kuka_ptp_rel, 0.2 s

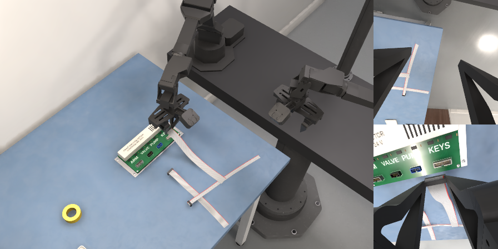R joints 24 22 82 1 71 -67, 499 -276 81, 8 5 -100, -100 0 -8, 29. L joints 63 29 49 -2 104 57, 288 44 197, 2 4 -100, 9 99 4, 66. Camera 1034 296 1217, -42 -39 -82, -67 74 0

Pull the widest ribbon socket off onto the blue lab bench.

R: PTP_REL {A1 0.45, A2 -2.29, A3 3.71, A4 -0.07, A5 -0.36, A6 0.69}
R: GRIP(24.0)
